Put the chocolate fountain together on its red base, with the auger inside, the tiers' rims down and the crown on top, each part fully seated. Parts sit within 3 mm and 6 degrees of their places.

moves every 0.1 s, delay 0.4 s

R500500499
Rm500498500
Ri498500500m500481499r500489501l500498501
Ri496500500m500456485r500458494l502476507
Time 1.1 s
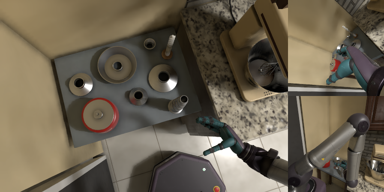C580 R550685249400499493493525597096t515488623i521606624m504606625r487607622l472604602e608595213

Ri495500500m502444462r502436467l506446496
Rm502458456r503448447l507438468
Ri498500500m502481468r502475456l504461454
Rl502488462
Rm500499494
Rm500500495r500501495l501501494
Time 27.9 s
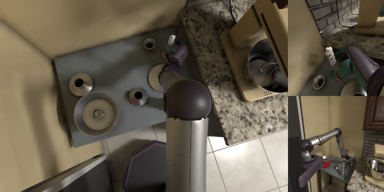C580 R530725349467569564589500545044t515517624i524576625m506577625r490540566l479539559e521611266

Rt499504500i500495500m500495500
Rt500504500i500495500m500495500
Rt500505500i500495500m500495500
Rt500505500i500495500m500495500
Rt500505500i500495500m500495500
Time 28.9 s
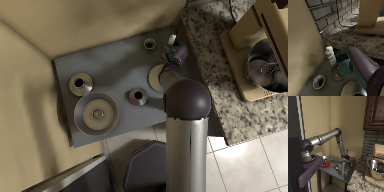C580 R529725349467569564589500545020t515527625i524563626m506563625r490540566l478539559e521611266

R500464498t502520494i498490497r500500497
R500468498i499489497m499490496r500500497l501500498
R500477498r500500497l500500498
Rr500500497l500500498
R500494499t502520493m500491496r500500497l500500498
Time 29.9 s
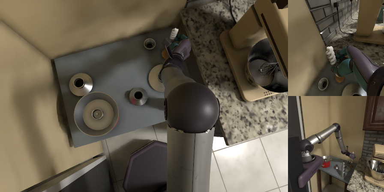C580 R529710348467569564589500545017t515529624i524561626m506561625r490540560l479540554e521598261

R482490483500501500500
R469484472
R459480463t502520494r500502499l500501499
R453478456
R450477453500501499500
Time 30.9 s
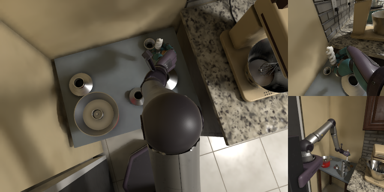C580 R512701332469569565590500544017t515529624i524561626m506561625r490543556l478542551e510587254

R450486448500501500500
R451487448
R451488448
R451488447
R451488447
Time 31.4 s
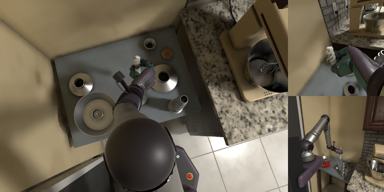C580 R491694312469569565590499543017t515529624i525561626m506561625r490543556l478542551e498578243

R451488447
R451488448
R451489448
R453491450500501500500
R462505460500502499500
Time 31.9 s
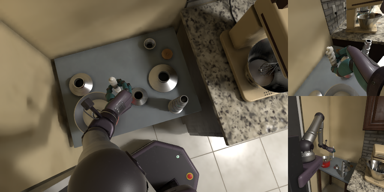C580 R471689291470569565591499543017t515529624i525561626m506561625r490543556l478542551e488573233

R473520473500504499500
R486530486
R494529494
R500520498
hold
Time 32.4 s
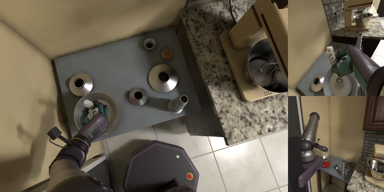C580 R452687272471570566591499541017t515529624i524561626m506561625r490543556l478542551e479572224

hold
hold
hold
hold
hold
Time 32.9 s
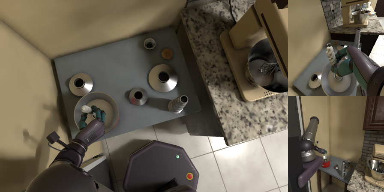C580 R450696270473570567592498539017t515529624i524561626m506561625r490543556l478542551e470581226

R502499500
Rt503520494i497489496
hold
R502499500
hold
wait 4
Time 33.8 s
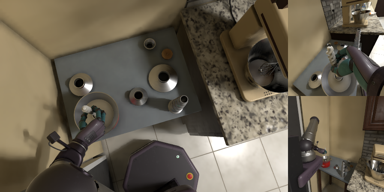C580 R450696270473570566592498539017t515529624i523561626m506561625r490543556l478542551e470581227

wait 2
R501500500499500500500
R501502499
R501503499499500499500
R501505498
R501506499
R502506499t502520493i499489496m499492497
R502506500
R502506499
R501507500
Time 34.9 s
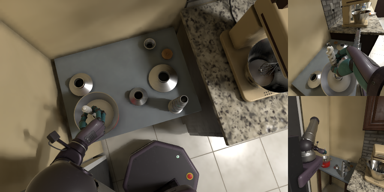C580 R450697270474571566592498539017t516529624i523561626m506561625r490543556l478542551e470582227

R501507499
R501507500
R502506500
R502506500
R502506500
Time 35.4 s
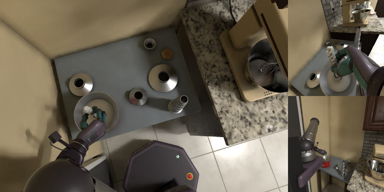C580 R450700270474571566592498539017t515529624i524561625m506561625r490543556l478542551e468584228

R501506499
hold
hold
R501499500t500519494
hold
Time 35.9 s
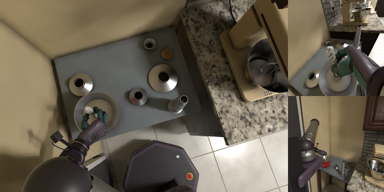C580 R450703270474571566592498539017t515529624i524561625m506561625r490543556l478542551e467587228

hold
hold
hold
hold
R502500500t500512497i498493498m500495498
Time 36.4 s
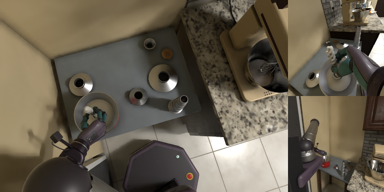C580 R450703270474571566592498539017t515530624i525561625m506561625r490543556l478542551e466587228

Rt500502500i500499500m500499500
Rt500498500i500502500m500502500
Rt500497500i500504500m500504500
Rt500493500i500510500m500509500r500499501l500499501
Rt500480500i500521500m500521500r500499502l501497503
Rt500473500i500528500m500528500r500498506l501497506
Rt500480500r500499504l501499504
Ri499511499l500500502
Rr500498503l500500502
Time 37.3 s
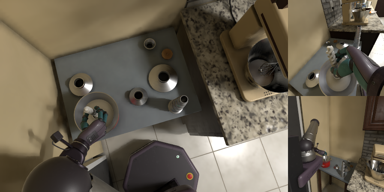C580 R450703270474571566592498539030t515524624i524569626m506568625r490542556l478542551e467587228

Rr500498503
Rr500499503
Rr500500502l501500502
R502499499
Rr500501502
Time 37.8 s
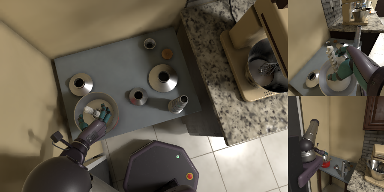C580 R450703270474571566592498539078t515500625i524593625m506593625r490540562l478539557e467587228

Rl500500501
R502496497
R505489490
R508480482
R512471474
R520469473
R534473479500501500500
R550481489499503500500
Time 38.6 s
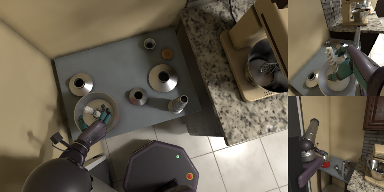C580 R450701268474571566592498539078t515500625i524593625m506594625r490540566l479539560e467586228

R562489499499507500500
R568495505499509501500
R571498507499511501500
R572499507499511500500
R572499507499511500500
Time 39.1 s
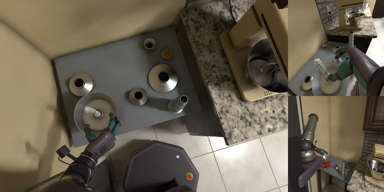C580 R462691260475571566593498538078t515500625i524593625m506594625r490540566l479539560e474575223

R572499507499511500500
R572499507499511500500
R572499507499511500500
R572499508499512500500
R571502507499511501500
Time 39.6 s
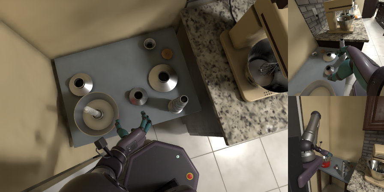C580 R490691263484572568597499524078t515500625i524593625m506594625r490540566l479539560e483570225

R570507507499510501500
R566516506499508500500
R557529504500506500500e520534547
R544537503
R527537501500502500500
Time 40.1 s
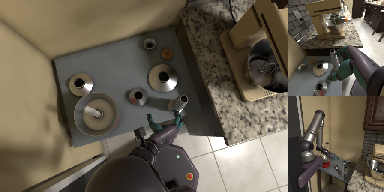C580 R519691267493573569600500509078t515500625i524593625m506594625r490540566l479539560e494568231

R514529500
R505517499
hold
hold
hold
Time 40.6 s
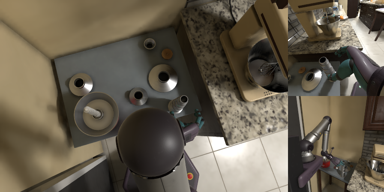C580 R538703269498573568600500503078t515500625i524593625m506594625r490540566l479539560e501581247

hold
hold
hold
R500500499
hold
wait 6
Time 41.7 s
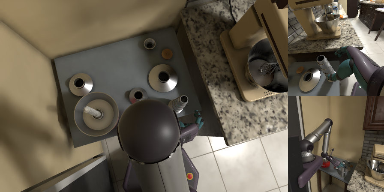C580 R539706269498573568600500503078t515500625i524593625m506594625r490540566l479539560e501586251

R501506506t500504500i500494500m501495500
R501513513
R501519519t500504500i500494500m500495500
R500522521t500504500i500496500m500495500
R500522521t500504500
R500522520t499504500
R500519518t500503500i500497500
R500516515t500509500i500495500m500495500r500500498l500500498
R500511510t500502500i500499500m500498500r499500500l501500500
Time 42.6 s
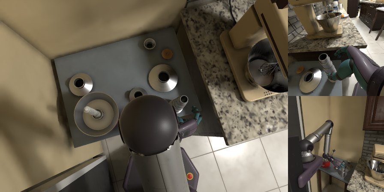C580 R539711274498573568600500503068t515505625i524587625m506588625r490540566l479539560e501591254

Rt500499500i500502500m500501500r500500501
Rr500500501l500500501
Rm500502500
hold
hold
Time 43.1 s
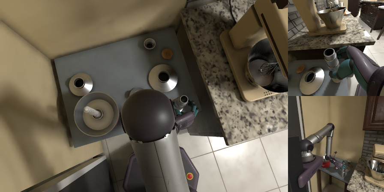C580 R538718281498573568600500503054t515513625i524582625m506582625r490540565l479539559e501598258

R501499499t500504500i500495500m500495500
hold
Rt500504500i500495500m500495500
Rt500504500i500495500m500495500
Rt500504500i500495500m500495500
Rt500504500i500495500m500495500
Rt500504500i500495500m500495500
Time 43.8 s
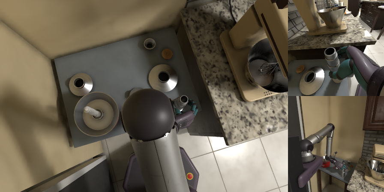C580 R538719281498573568600500503055t515512625i524581625m506582625r490540566l478539560e501598258

Rt500499500i500495500m500495500
Ri500495500m500495500
Ri500501500m500495500
Rt500511498i500498499m500498499r500500499
Rt501521497i499494499m500495498r500500497l501500497
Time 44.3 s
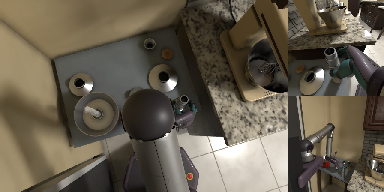C580 R538719281498573568600500503043t515516625i524574625m506574625r490540566l478539560e501598258

R500495499t502527494i499489498m499491496
R500485499t502523495r500500497
R501474499t502523495i499486497m499487496r500500497l501500497
R501465499
R501464499r500500497
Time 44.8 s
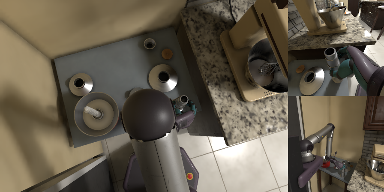C580 R538719281498573568600500503040t515517624i524572625m506572625r490540565l479539559e501598258

R500468499t502524494i498488497r500500497l500500498
R500477499
hold
R501494499m500489496r500501498l500501498
hold
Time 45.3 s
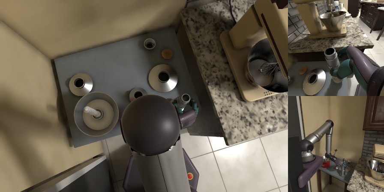C580 R538710281498573568600500503038t515518624i524571625m506571625r490540561l479539555e502588253

R501499499501500500500
R501499499r499501499l500501499
hold
R499498499
R493491499500499500500i499487497r500502499l500501500
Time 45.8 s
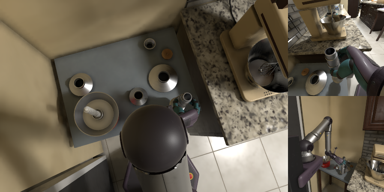C580 R538704281498573568600500503038t515518624i523571625m506571625r491540557l479540552e503582248

R484481499500498500500
R472468498500496500500
R462458497500495500500
R455452496500494500500
R453449497500493500500
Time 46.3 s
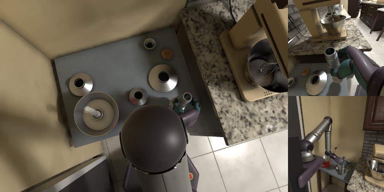C580 R538704281498573569600500503038t515518624i523571625m506571625r490542556l478541551e502581248

R452448496500493500500
R451449496500492501500
R450450495500492501500
R449452494500491500500
R448453493500490500500
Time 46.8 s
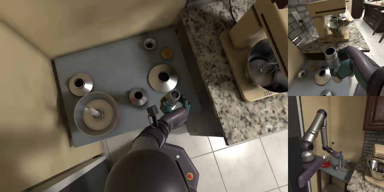C580 R523688281494573568600500509038t515518624i523571625m506571625r490543556l478542551e500566230

R447455492500489500500
R446456491500488500500
R445457491501487500500
R445458490501487500500
R445458490500487500500
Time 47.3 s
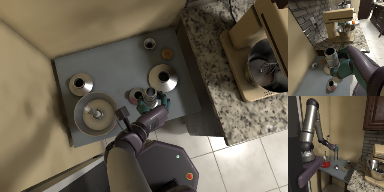C580 R502668279486573567598500521038t515518624i523571625m506571625r490543556l478542551e506553208

R445458490500487500500
R445458490500486500500
R444459489500486500500
R446462490500487500500
R453481490500487501500
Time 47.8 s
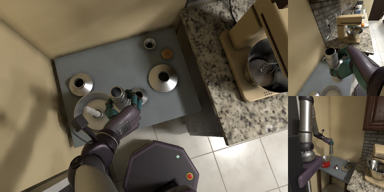C580 R479651275475573564593499537038t515518624i523571625m506571625r490543556l478542551e512549195

R463503492500488501500
R477525494
R489538497501495500500
R497544498
R501546499
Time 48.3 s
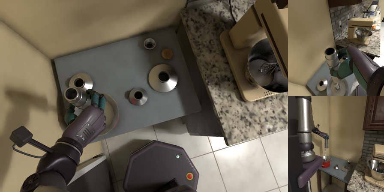C580 R457636271464573558585499553038t515518624i523571625m506571625r490543556l478542551e515548190

R502547499
R502547500
R502547500
R502547499
R502547499
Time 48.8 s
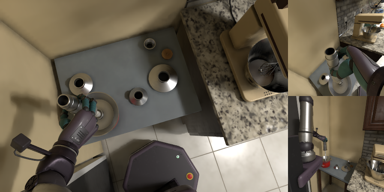C580 R450650270460573556580499560038t515518624i523571625m506571625r490543556l478542551e505551198

R502546499
R502546499
R502545499
R502540499
R502532500
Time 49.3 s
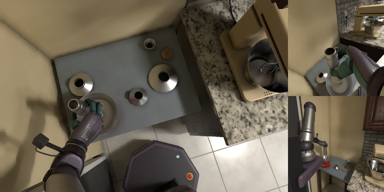C580 R450669270460573556580499560038t515518624i523571625m506571625r490543556l478542551e491558209

R502520500
hold
R502502499
hold
hold
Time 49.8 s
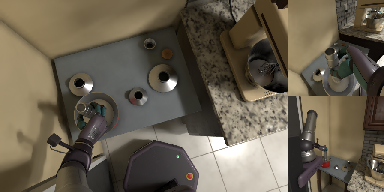C580 R450687270460572556580499560038t515518624i523571625m506571625r490543556l478542551e478569218

hold
hold
hold
hold
hold
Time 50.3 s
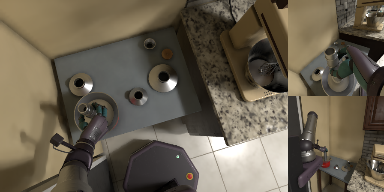C580 R450689270460573556580499560038t515518624i523571625m506571625r490543556l478542551e476571219

R502499500
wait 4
R501501500499500501500
R501503500
R501505500
R501506500
R502506500
R502506499
R502506499
R501506499
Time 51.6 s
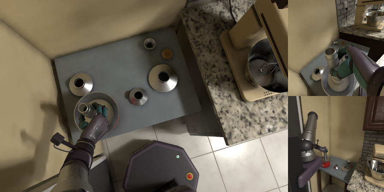C580 R450690270459573555580500560038t515518624i523571625m506571625r490543556l478542551e476571220

R501506500
R502507500
R502507499
R502507499
R501506499
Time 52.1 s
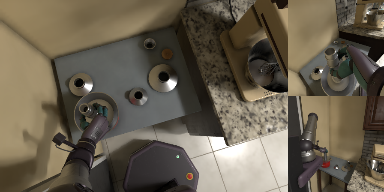C580 R450693270459573555580500560038t515518624i523571625m506571625r490543556l478542551e474574221

R502505500
R502503500
hold
R501499500
hold
